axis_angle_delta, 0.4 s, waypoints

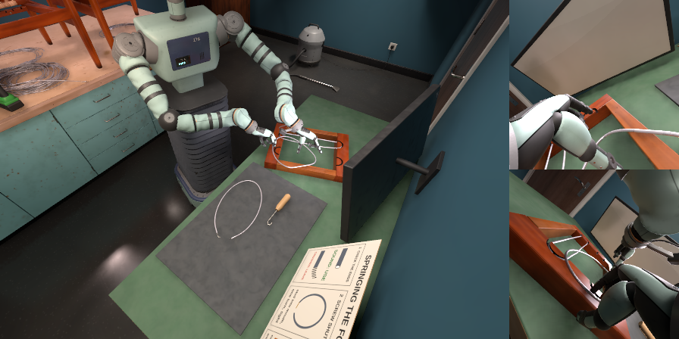R 491 157 44, 25 19 -95, 75 58 31, 20, tips 13 17 104, 13 63 105, 6 37 62. L 659 248 87, 35 -4 -93, -73 -63 -25, 61, tips 13 11 103, 13 -88 104, 6 -37 62. Base. Camera 1132 -391 834, -53 38 -76, 58 82 1

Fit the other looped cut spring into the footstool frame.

right position: -0.3 -0.7 0.1; rotation: 0.36 -0.08 0.93 0.1; gripper: 0.0; thumb: 0.4 3.3 -1.2; index: 0.5 -3.3 -1.3; middle: 0.0 0.0 -0.3
left position: 0.0 0.0 0.0; thumb: -0.1 0.0 0.0; index: 0.0 -0.1 -0.1; middle: 0.0 0.0 -0.1
base: 0.0 0.0 0.0
